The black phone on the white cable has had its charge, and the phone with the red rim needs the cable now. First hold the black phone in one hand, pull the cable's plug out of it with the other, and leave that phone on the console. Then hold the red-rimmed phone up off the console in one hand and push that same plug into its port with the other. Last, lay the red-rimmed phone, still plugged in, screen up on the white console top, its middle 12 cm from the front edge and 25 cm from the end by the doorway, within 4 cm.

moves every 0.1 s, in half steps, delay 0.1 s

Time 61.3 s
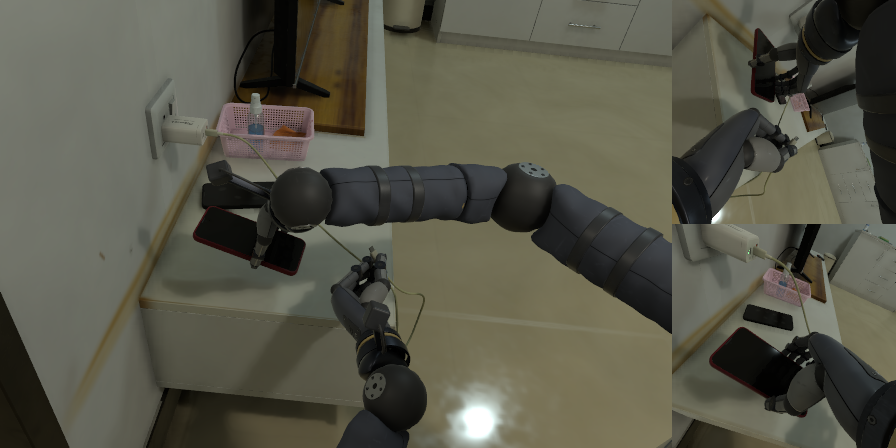C538 R479631407466593512517494598072t515503625i521590625m504590625r488589621l472587609e569598398 L519630395546494589585474454000t525457623i521444627m504454623r489458618l473451609e490666279

R539430528506516534500e548480530 L474486543498496508500
R541430531507516531500e548484527 L480484544498494508500e491476544
R541434534507518531500e546488524 L481484546496492509500
R543438542507518531500 L483482547495490507500
R544452551507516531500 L485486546495490507500
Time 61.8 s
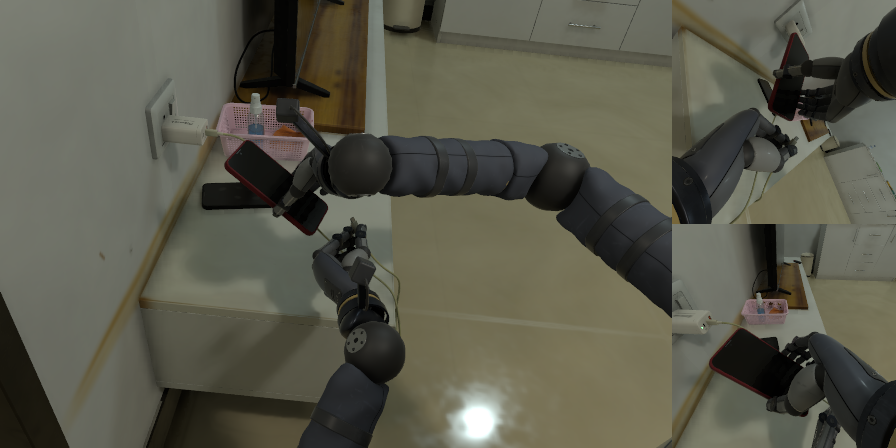C538 R489612416442578525535496594072t513503624i521590625m504590625r488590622l472587609e583594406 L512626407541500591589480459000t525457623i521444627m504454623r489458618l473451609e488660290

R543462561506516529500t505559483r500491500 L486486543497492506500
R544470567504516527500e556510521 L487486538497492506500
R542476568506514526500e557508518 L490488531499494505500e503480529
R539480563505514525500e549506513 L494490525498496504500
R528486548504510519500 L494498517497496502500
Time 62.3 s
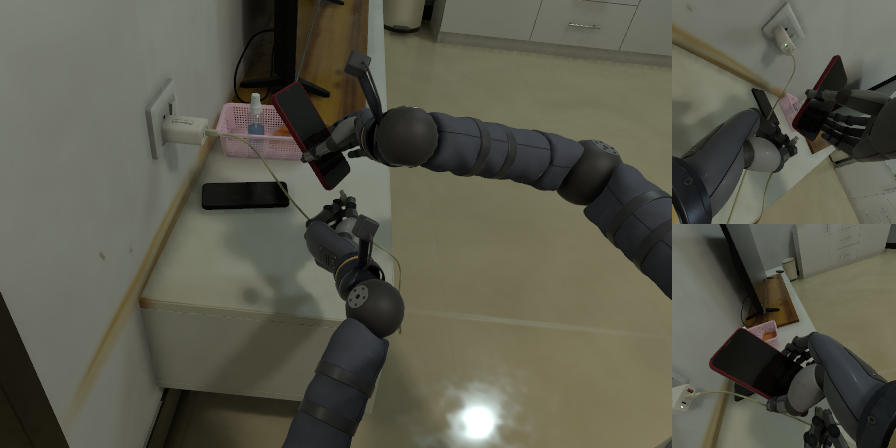C538 R500602434428559538548503587072t513503624i521590625m504590625r488590622l472587609e597597411 L509623418535505593593485466000t525457623i521444627m504454623r489458618l473451609e489655300

R519486528503506512500 L496492509
R510494513 L498496504501498502500
R502498503501502502500t506559483m500481497
hold
hold
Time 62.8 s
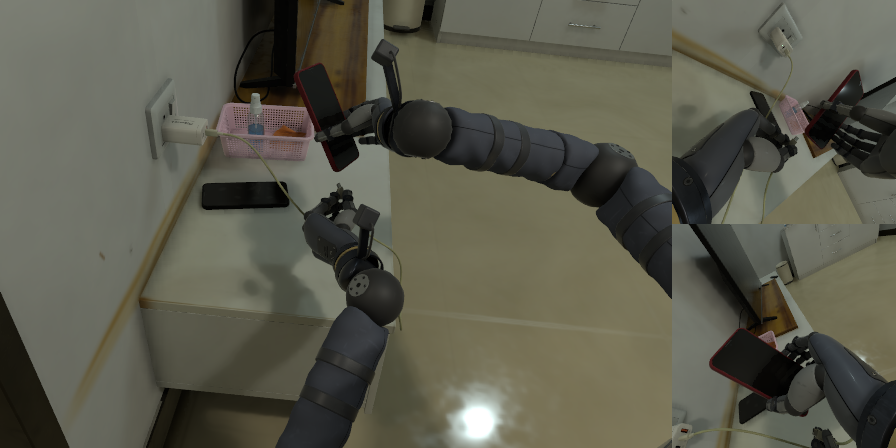C538 R503600440426552542552506585072t513503624i521590625m504590625r488590622l472587609e600597412 L508622420533506594594486468000t525457623i521444627m504454623r489458618l473451609e490655301

hold
hold
L504500507499500498500
L508500514
L512500525496498498500
L516500532495496499500
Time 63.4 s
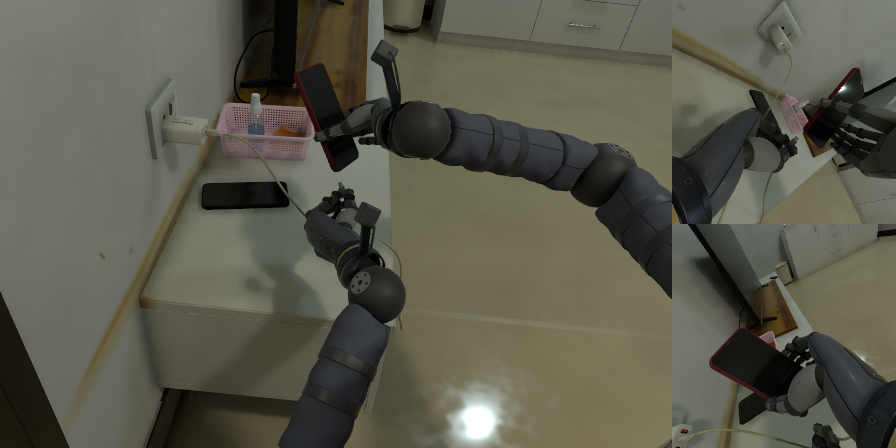C538 R503600440426553542552506585072t513503624i521590625m504590625r488590622l472587609e600597412 L509623423533507594594484469000t525457623i521444627m504454623r489458618l473451609e492654304

L517500534495496499500e521480532
Rt507559483 L515500533495496496500e508472530
L511496526e498472524
L507496519e494478517
L503494512e493480511
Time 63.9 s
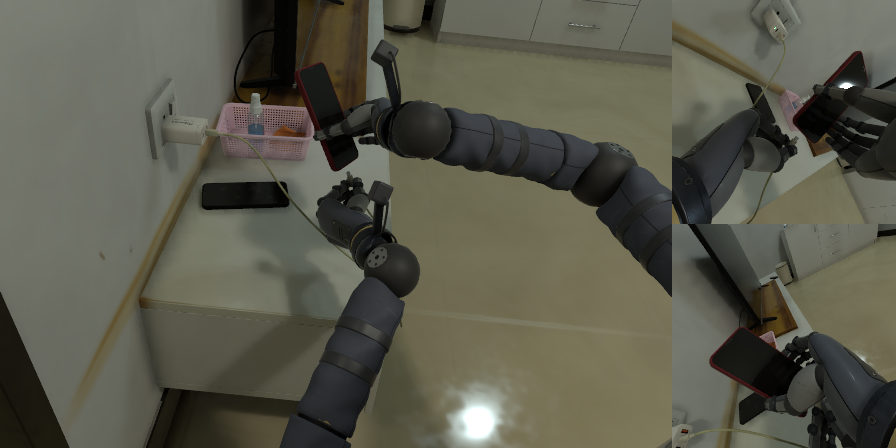C538 R503600440426552542552506585072t515503625i521590625m504590625r488590622l472587609e600597412 L512622430530509595594481472000t525457623i521444627m504454623r489458618l473451609e494647312

L501494506e490482506
hold
hold
hold
hold
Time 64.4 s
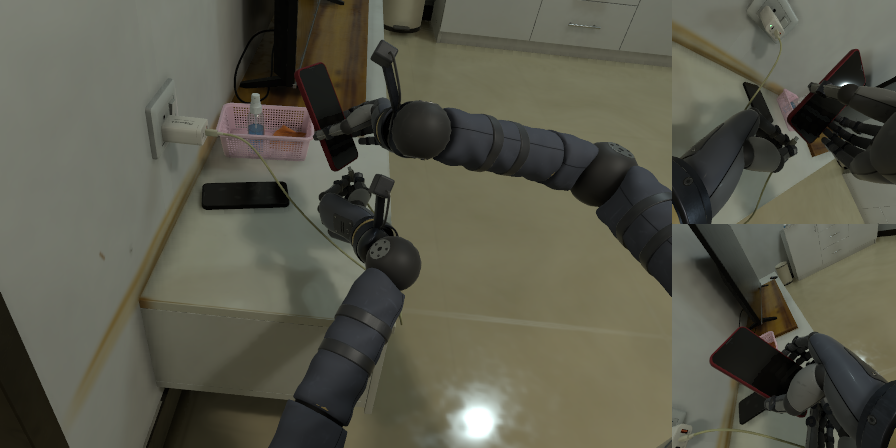C538 R503600440426552542552506585072t515503625i521590625m504590625r487590622l472587609e600597412 L512622432531509595594481471000t525457623i521444627m504454623r489458618l473451609e493645312

Rt503559483 L497498499498500501500
L495498499497502502500
L494496497497502502500
L496496498497502502500
L497496499
hold
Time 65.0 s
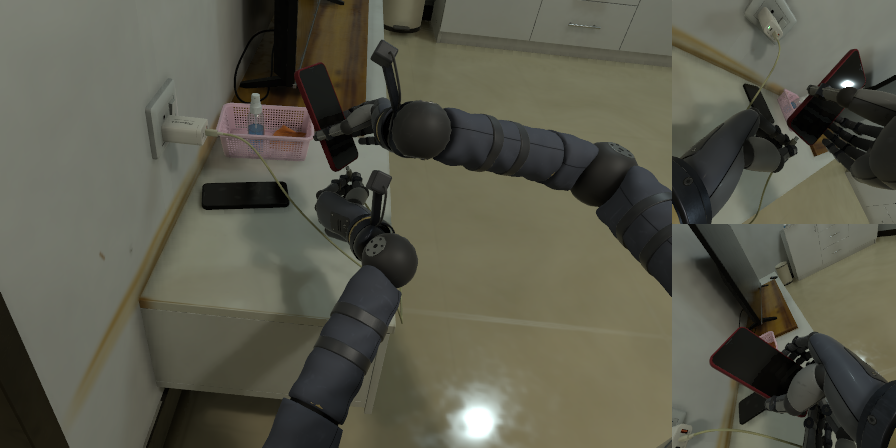C538 R503600440426552542552506585072t515503625i521590625m504590625r487590622l472587609e600597412 L511621431532512594594482471000t525457623i521444627m504454623r489458618l473451609e491644312

hold
hold
L499500498501498502500
L499500498504498502500
L498498501
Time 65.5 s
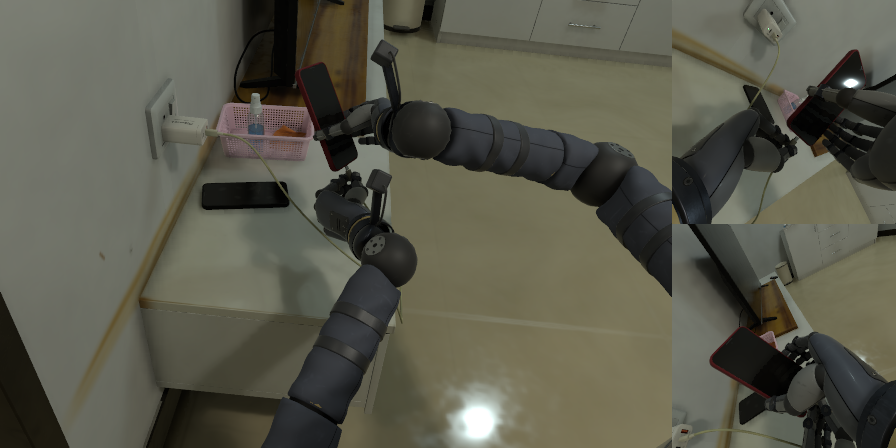C538 R503600440426552542552506585072t515503625i521590625m504590625r487590622l472587609e600597412 L511621431531511594594483471000t525457623i521444627m504454623r489458618l473451609e491644312

L497494502
L497492502
L498490504
L498490504
L497490502
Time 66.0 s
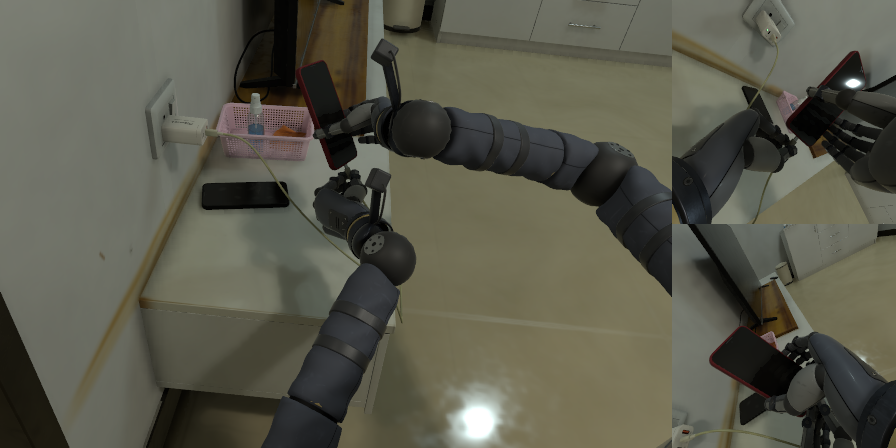C538 R503600440426552542552506585072t516503625i521590625m504590625r488590622l472587609e600597412 L511620432531511594594483471000t525457623i521444627m504454623r489458618l473451609e491644312

hold
Rt501559483i499466495m501481497
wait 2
L498490504
R502506496 L498488504
R504508495 L499486503
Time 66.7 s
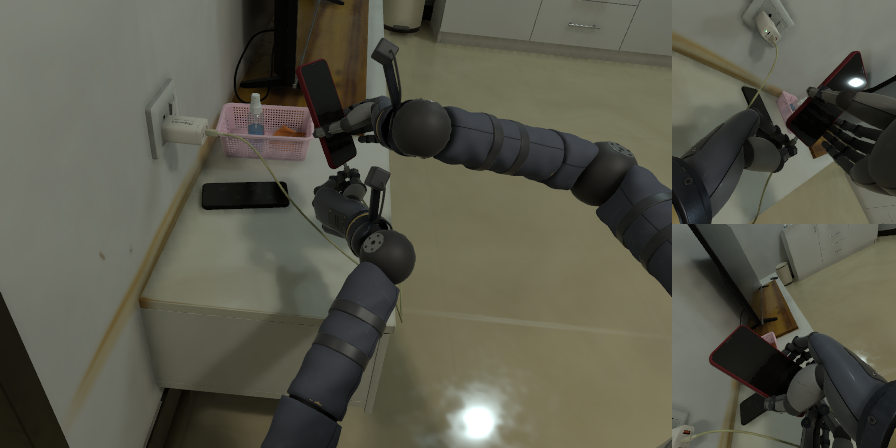C538 R503599440425552542552506585072t516503625i521590625m505590625r488589622l472587609e600597412 L510620432531511594594483471000t525457623i521444627m504454624r489458618l473451609e491643313

R504510495 L499486503
L498486504
hold
Rt499559483r501491500
hold
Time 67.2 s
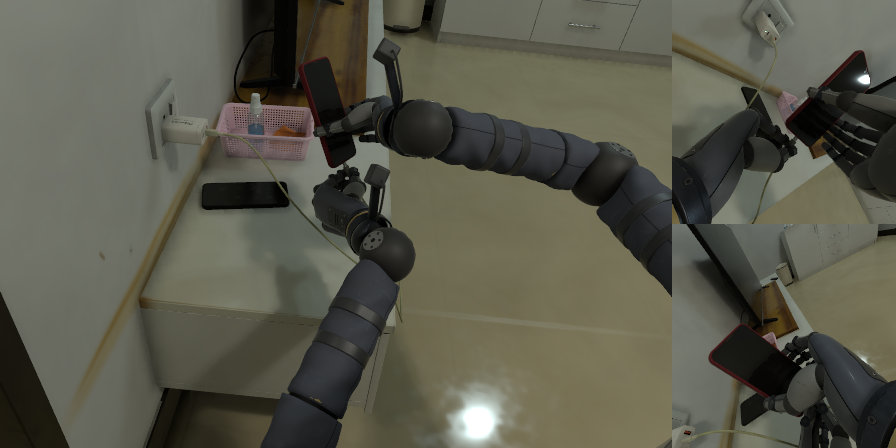C538 R503599440425551542552506585072t517503625i522590625m505590625r489589622l472587609e601597412 L510620432531511594594483471000t525457623i521444627m504454623r489458618l473451609e491643313

hold
L500490500
L502494499
L502498496500502500500
R501508497498500497500 L504500495
L502502496
L503504498500500500500
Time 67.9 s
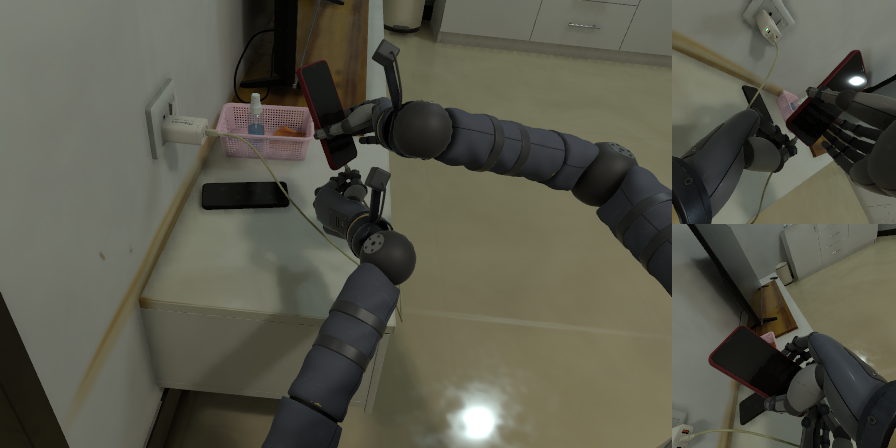C538 R503600440426553542552506585072t515503625i521590625m505590625r488589622l472587609e600597412 L511621432531511594594482471000t525457623i521444627m504454623r489458618l473451609e491644312

hold
hold
hold
L501502497501500506500
L501504497504500511500e493502495
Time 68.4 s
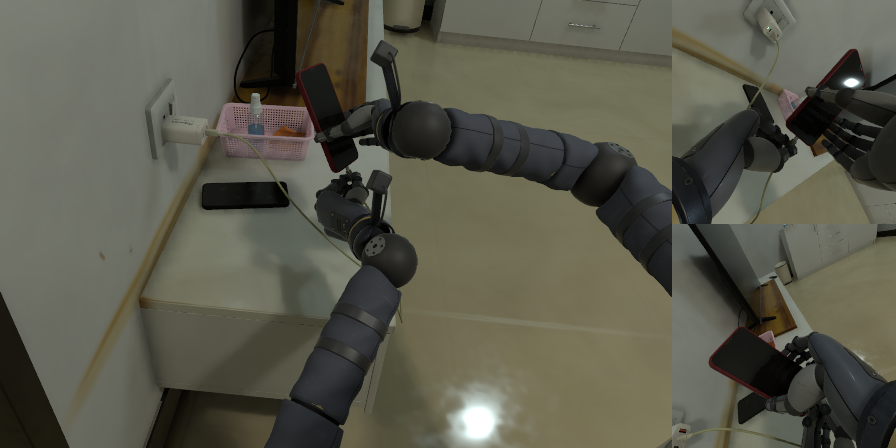C538 R503601440426553542552506585072t513503624i521590625m505590625r488590622l472587609e600597412 L511621431531512594594484471000t525457623i521444627m504454623r489458618l473451609e491645312

R500498500 L500504500505500509500
hold
hold
hold
hold
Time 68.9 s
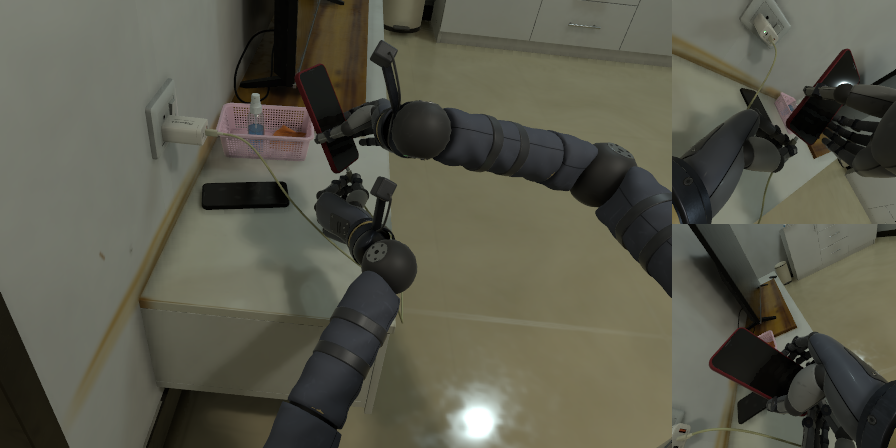C538 R503601440426553542552506585072t512503624i521590625m505590625r488590622l472587609e600597412 L511622431531511595595488470000t525456623i521444627m504454623r489458618l473451609e491645311

Rt505558483r501491500
hold
Rt507558484m500480497 L499500498
hold
Rt508559484r500491500
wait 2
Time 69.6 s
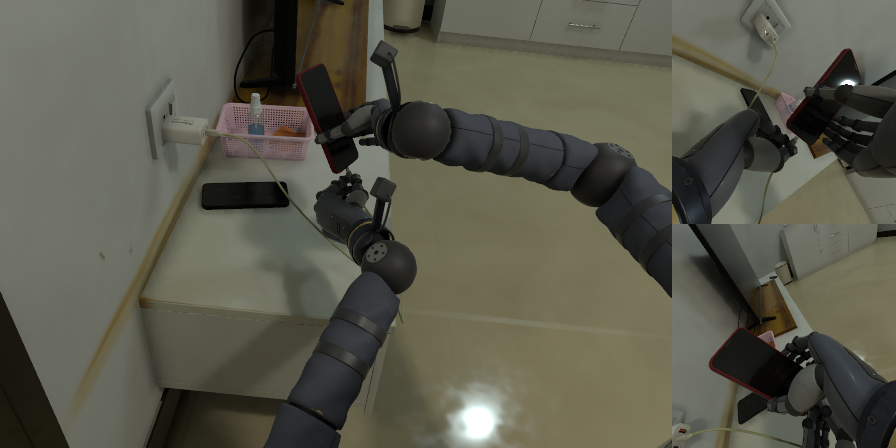C538 R503601440426553542552506585072t512503624i521590625m505590625r488590622l472587609e600597412 L511622431531511595595488471000t525456623i521444627m504454623r489458618l473451609e491645311

L501500502501498502500
L502502503504496502500
Rt507559483m500481497r501491500 L504502502505496504500
L502502503
hold
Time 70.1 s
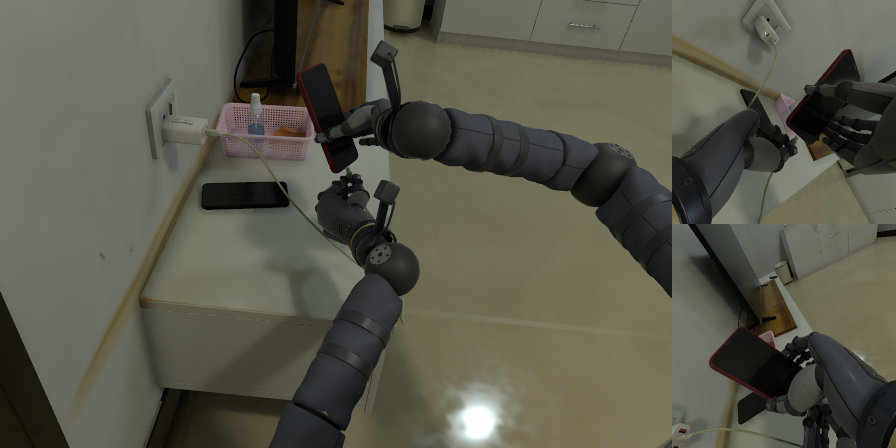C538 R503601440426553542552506585072t514503624i521590625m504590625r488590622l472587609e600597412 L512623432528510595596491473000t525456623i521444627m504454623r489458618l473451609e492646312

L500498500503500501500
hold
L502498499500500500500
hold
hold
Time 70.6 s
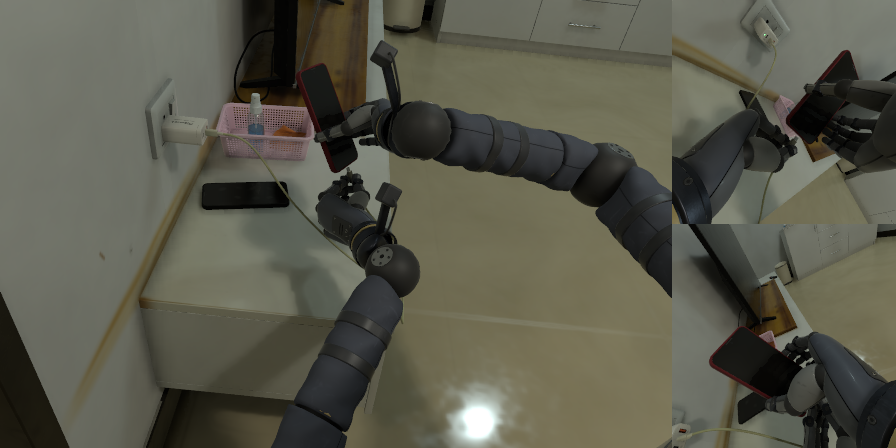C538 R503601440426553542552506585072t514503624i521590625m504590625r488590622l472587609e600597412 L512622432528509596596491473000t525456623i521444627m504454623r489458618l473451609e493646312

L497500499
L495498499501502502500
hold
L497498499500502500500
hold
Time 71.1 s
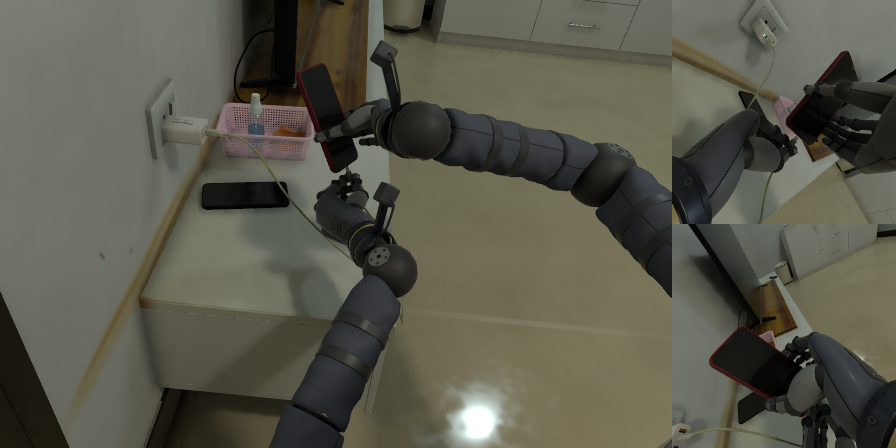C538 R503601440426553542552506585072t514503624i521590625m504590625r488590622l472587609e600597412 L511622432530509595595492471000t525456623i521444627m504454623r489458618l473451609e492646311

hold
L500500500
hold
Rt507559483m500481497r500491500
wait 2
L500498500
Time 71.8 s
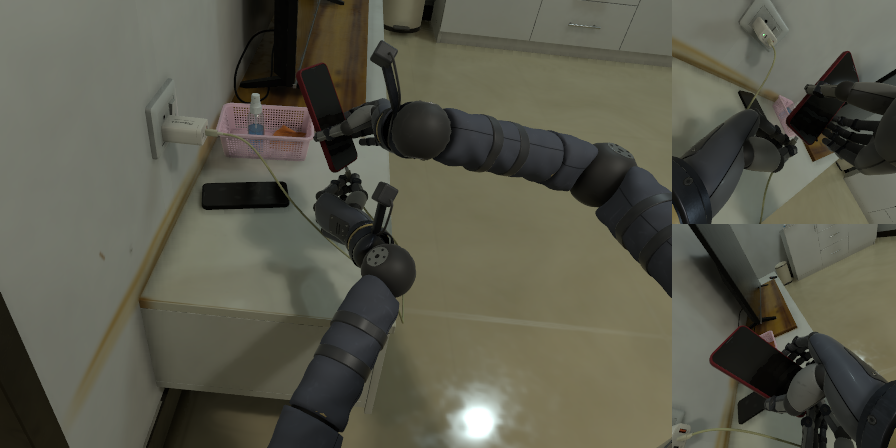C538 R503601440426553542552506585072t516503625i521590625m504590625r487589622l472587609e600597412 L511622432530509595595492471000t525456623i521444627m504454623r489458618l473451609e492646311

L498496501
L498494501
L499494503
Rt503559483 L499494503
L498494501
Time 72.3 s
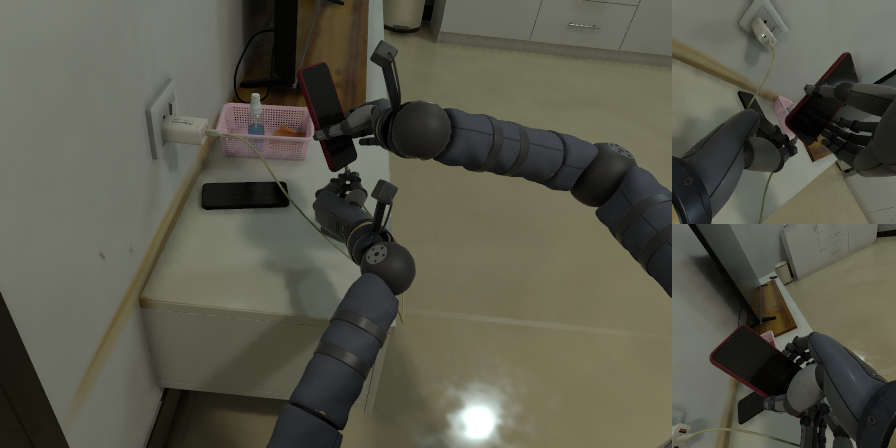C538 R503600440426553542552506585072t517503625i521590625m504590625r487589622l472587609e600597412 L511622432530509595595492471000t525456623i521444627m504454623r489458618l473451609e492645312

hold
L498496501
Rt501559483r501492499
hold
hold
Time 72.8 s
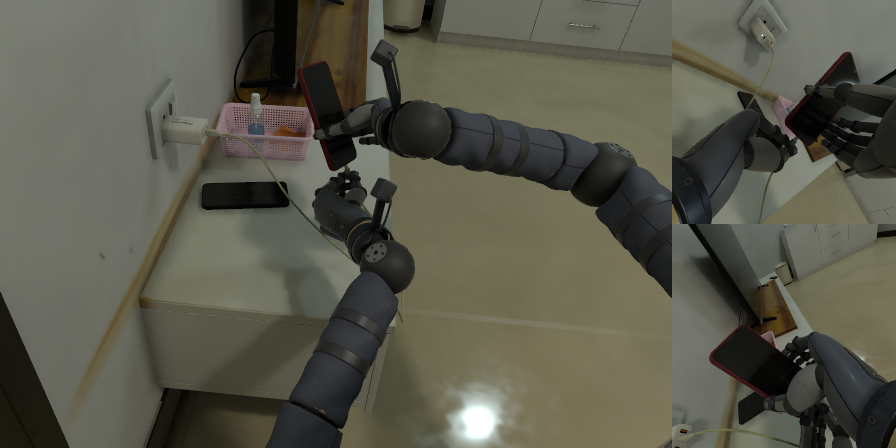C538 R503600440426553542552505585072t516503625i521590625m504590625r488588621l472587609e600597412 L511621433530509595595492471000t525457623i521444627m504454623r489458618l473451609e492645312

L499496498
L498496497
Rt501559483r501491500 L497496495
L497494495
L495494496
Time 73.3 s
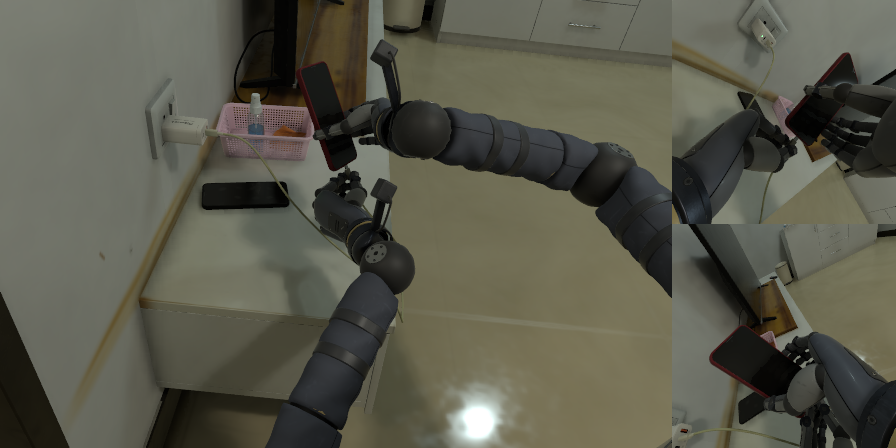C538 R503600439426553542552506585072t516503625i521590625m504590625r488588621l472587609e600597412 L511621432530509595595492471000t525457623i521444627m504454623r489458618l473451609e491646311

L495496496
hold
Rt499559483
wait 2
L496494498
L495494496
L494494494
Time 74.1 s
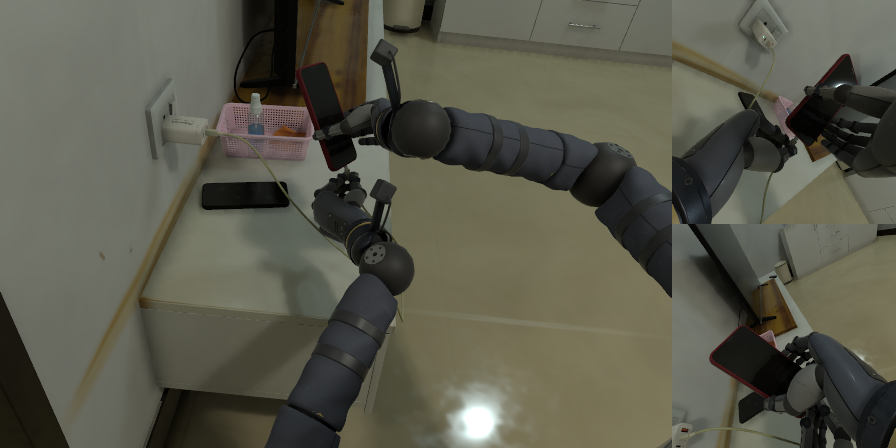C538 R503600439426553541552506585072t517503625i521590625m504589625r488588621l472587609e600597412 L510621431530509595595492471000t525457623i521444627m504454623r489458618l473451609e491646311

Rt498559483
hold
L496496498
hold
hold
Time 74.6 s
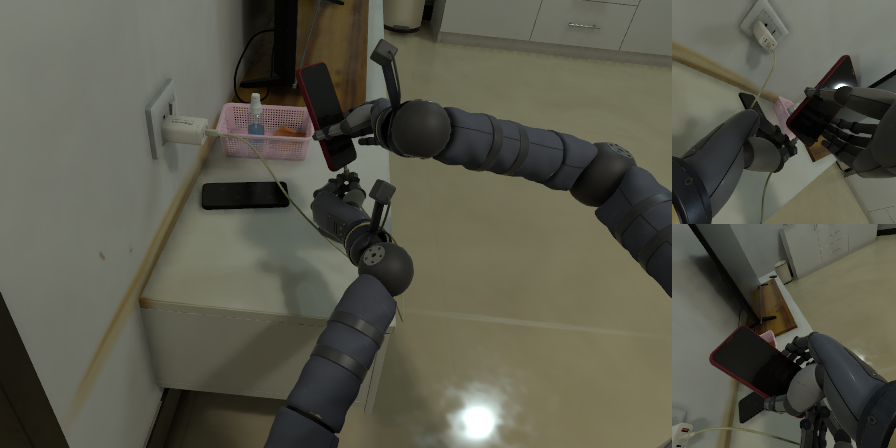C538 R503600439426553541552506585072t516503624i521590625m504589625r488588621l472587609e600597412 L510621431530509595595492471000t525457623i521444627m505455623r489458618l473451609e490646310

L498494501e496494500
L498494504
Rt498559483 L498494504
L499494503
L499494503
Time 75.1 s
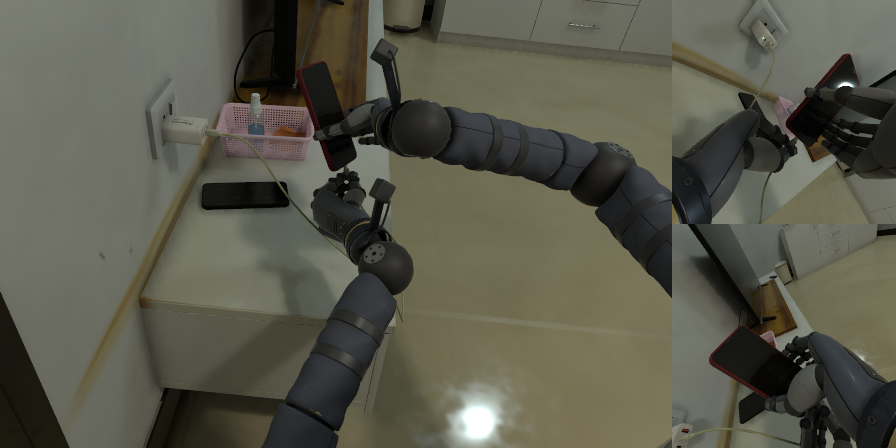C538 R503600440426553542552506585072t514503624i521590625m504590625r488589621l472587609e600597412 L510621431530509595595492471000t525457623i521444627m504455623r489458618l473451609e490645311

hold
hold
hold
L498492501505498501500
R503506498 L499492503506498503500
L498490504507498505500
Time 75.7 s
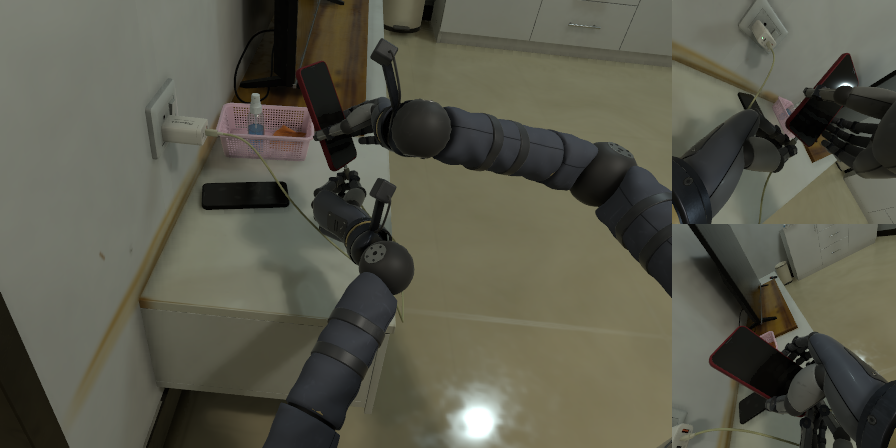C538 R503600440426552542552506585072t514503624i521590625m504590625r488589621l472587609e600597412 L510621432529508595596493471000t525457623i521444627m505455623r489458618l473451609e491646311

L498488504509498504500
hold
hold
hold
R503510498 L498488504504498502500
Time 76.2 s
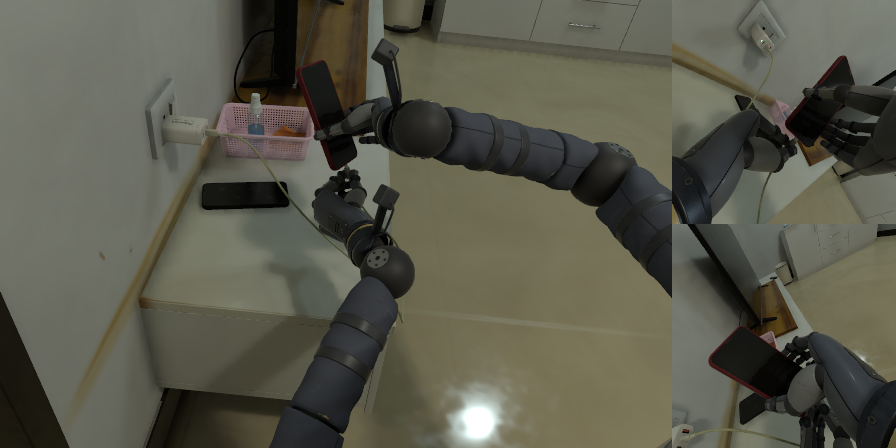C538 R503600440426552542552506585072t514503624i521590625m504590625r488589621l472587609e600597412 L510621432528505596596496472000t525457623i521444627m505455623r489458618l473451609e492646311

L498484504506498503500
R503512498 L498484504506500503500
R502512496 L495482503507500505500
hold
hold
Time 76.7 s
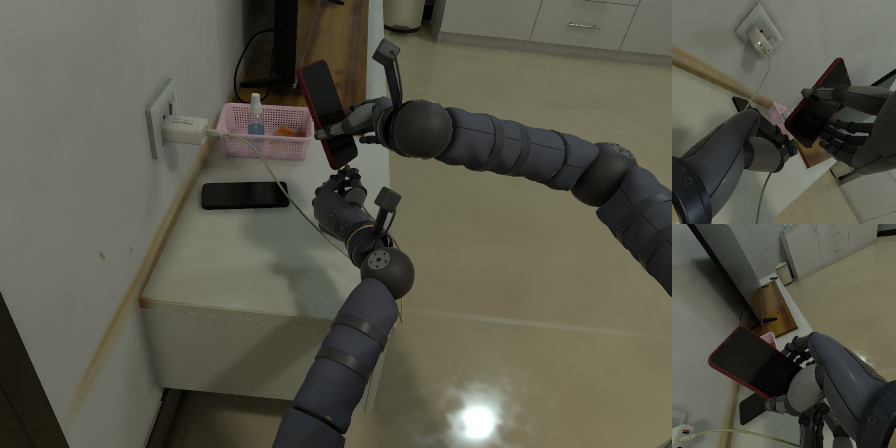C538 R503599440426552542552506585072t514503624i522590625m505590625r489589621l472587609e600597412 L510620433528503596596500472000t525457623i520444627m505455623r489458618l473451609e493647311

hold
R502516496 L495482503
R504516495 L496478505504500502500
L496476505505500504500
R504518495t505560482i498467495m499482497r499492500 L495476503505500504500
hold
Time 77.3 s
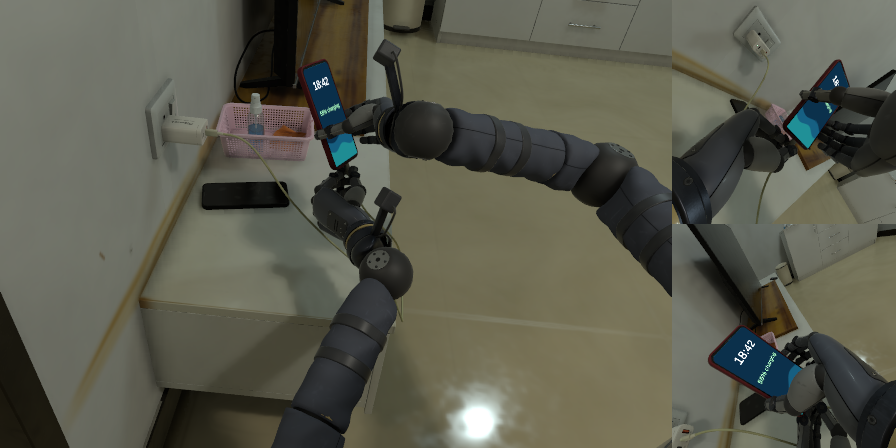C538 R504599439425552542552505585072t516503625i522590625m505590625r489589621l472587609e601597412 L510619433528502596596502472000t525457623i520444627m505456622r489458618l473451609e492647311

R502518496 L498480504
Rt499559483
hold
hold
R500514496t496558483i499464496m500481497r500492500 L499484503
R500512496 L501486502
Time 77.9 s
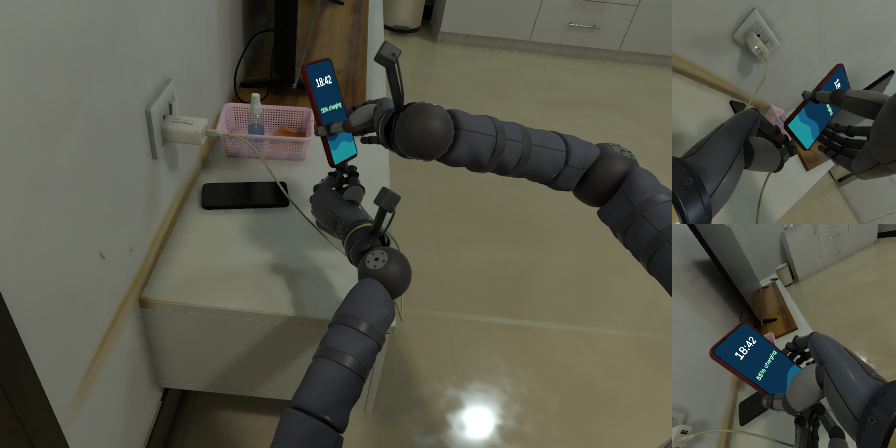C538 R504600440426552542552505585072t521504625i522592625m505591625r488589621l472587609e601597412 L509619433528502596596502472000t525457623i520444627m505456622r489458618l473451609e492647311

R501508497 L499490503
R502504499t495558482 L500494500502500499500e497494502
R502502499 L500498500
R502498499 L497500499
R501498502 L497502499
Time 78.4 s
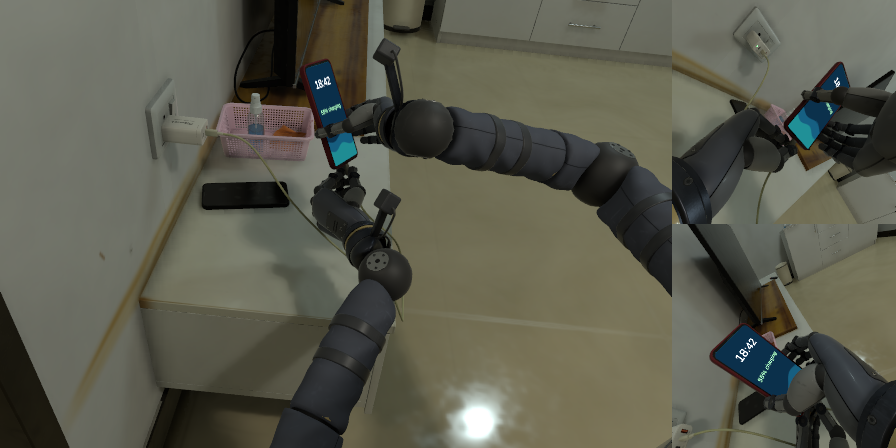C538 R504600439426553542552506585072t516504624i522591625m505591625r488589621l472587609e601597412 L510620433528502596596501472000t525456623i520444627m505456622r489458618l473451609e492647311

R501496502 L496502498499498498500
hold
R504496502 L499500498500500500500
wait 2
L498502497
R502494503 L499504498
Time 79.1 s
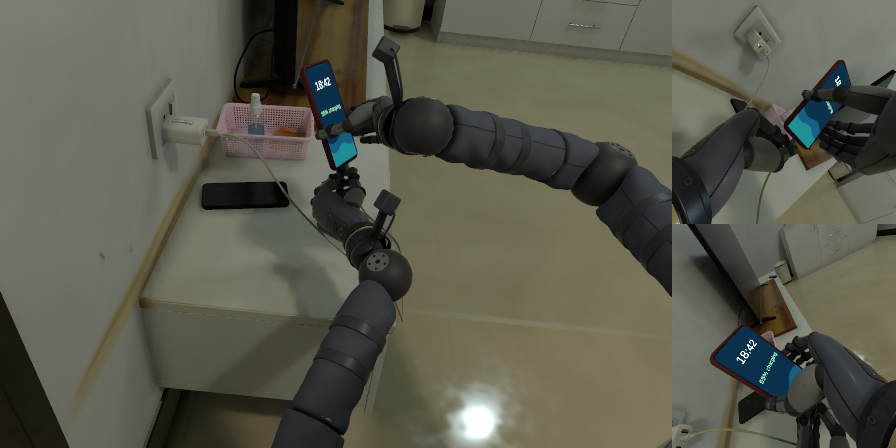C538 R504599439426553541552506585072t514504624i521591625m504591625r488589621l472587609e600597412 L510620433528502596596501472000t525456623i521444627m505456622r489458618l473451609e492647311

L500506500
L502506499
L501506497
R501492502
hold
R502492503
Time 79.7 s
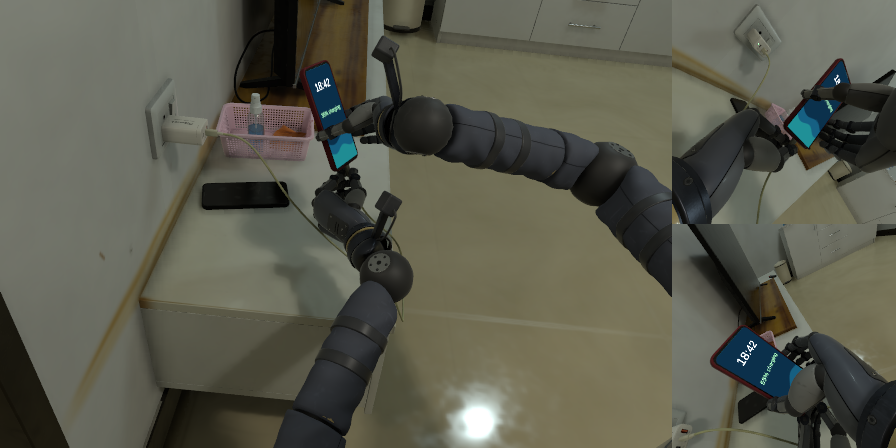C538 R503599439426554541552507585072t512504624i521590625m504591626r487589621l472587609e600597412 L510620433528501596596501472000t525456623i521443627m505456622r489458618l473451609e493647311

L500500500
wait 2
Rt505559483i499466495r502491500
Lt501456468i498535482r500499501
Lt499463476i498530485m500503496r499495502l499496500
Lt494488494i500509496m500490501r499490502l498487501
Lt490513502i501494498m499479504r499479503l500485500
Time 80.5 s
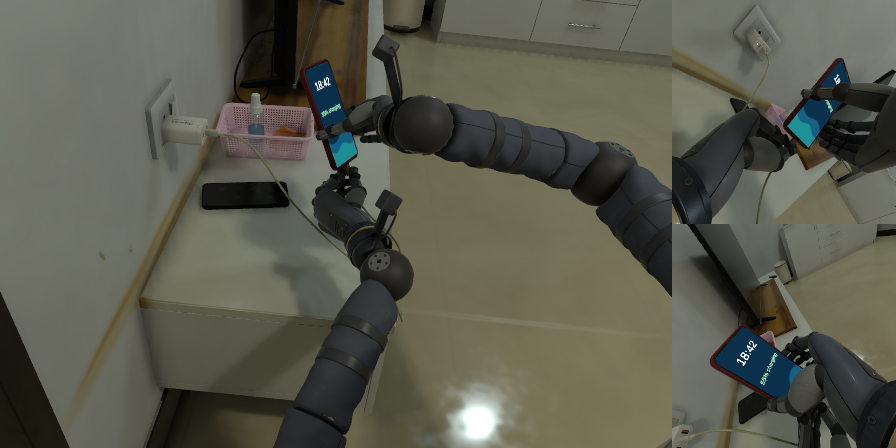C538 R503599440426553541552506585072t512504624i521590625m504591626r488589621l472587609e600597412 L510620433528502596596501472000t526456622i520443627m504454622r489455619l472449609e493647311

Lt489519502i501490498m499482502r499484501l500486500
R501496502t506559483r500492500 Lt489520501i500490498m500487501r500489501l501492499
Lt496510500i500494499m501495500r500493500l500495499
Rt508559483m500479496 Lt500502500i500499500
Lt501501500i500498500m500497500r500495500l500496500
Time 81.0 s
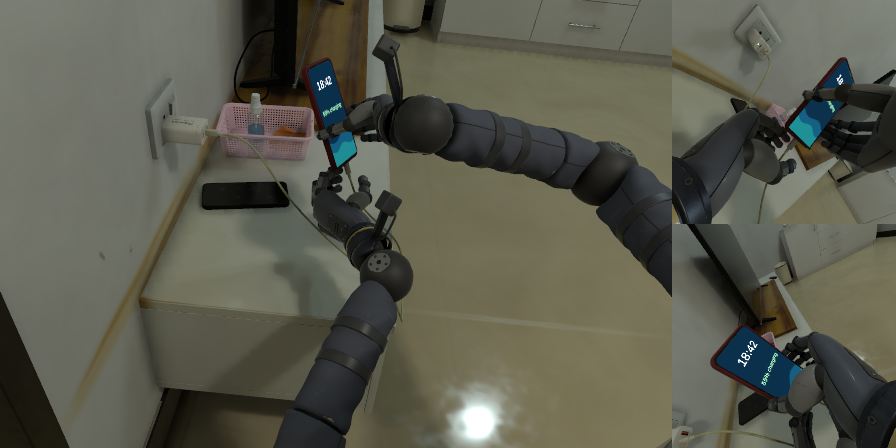C538 R504599440426553542552506585072t511504624i521591625m505591626r489587621l472587609e600597412 L510620433527502596596501473028t514475624i521432625m504433625r488434621l472432609e493647311

L497502490t501502500i500497500m500496500r500495500l500495500
Rt509559483m500479496r500493500 L492504482
L485502470l500498500
L480500461
L481500463e476508470
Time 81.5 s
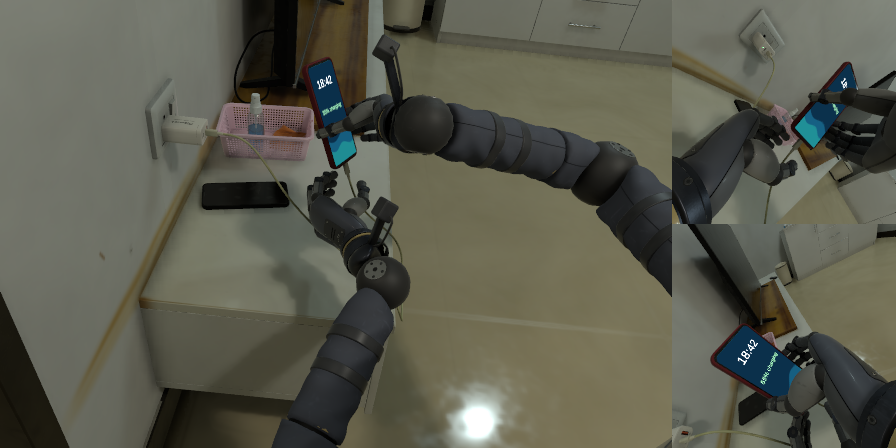C538 R504599440426553542552506585072t514504624i521591625m504591626r489586621l472587609e600597412 L507621427527502596596501473033t515477624i521429625m504429625r488428621l472426609e490650306

L487500473e481504479
L493498488e489502490
L498500497e496500498
hold
hold
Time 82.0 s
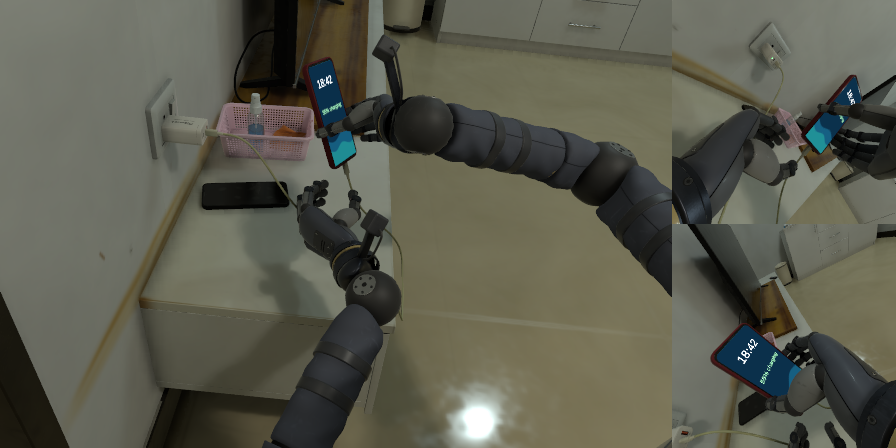C538 R504599440426553542552506585072t514504624i521591625m504591626r489586621l472587609e600597412 L505621423527502596596501472033t515477624i521429625m504429625r488428621l472426609e487650303

R501502502498500497500 L499496494499500498500t500504500i500497500m500497500r500497500l500497500
R502508503496498489500 L498494485498500497500t500506500i500495500m500495500r500495500l500495500
R505516504492496482500 L497488471494500494500t500509500i500492500m500492500r500492500l500493500
R506524506489496477500 L496484461491500493500t500504500i500496500m500496500r500496500l500496500
R505528509487496470500 L496482454490500492500t500504500i500496500m500496500r500496500l500496500
